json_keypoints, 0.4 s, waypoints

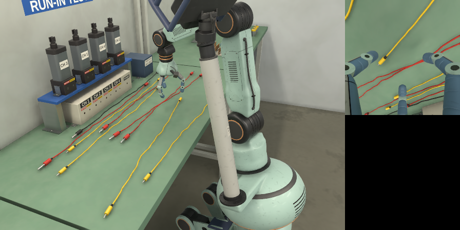R 391 -54 82, 2 -11 -99, 82 58 -4, 91, tips 0 -59 147, 44 26 147, -44 26 147. Base. Camera -434 888 631, 57 -67 -48, -77 -64 -3
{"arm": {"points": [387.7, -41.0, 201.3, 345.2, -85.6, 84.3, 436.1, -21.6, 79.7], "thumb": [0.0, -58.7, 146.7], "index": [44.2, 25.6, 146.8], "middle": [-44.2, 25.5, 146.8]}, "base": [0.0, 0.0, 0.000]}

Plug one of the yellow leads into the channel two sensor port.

{"arm": {"points": [410.5, -47.7, 199.1, 376.3, -72.1, 80.1, 454.0, -62.0, 81.5], "thumb": [0.0, -44.7, 146.2], "index": [26.7, 15.7, 133.3], "middle": [-26.7, 15.7, 133.3]}, "base": [0.1, 0.0, 0.000]}
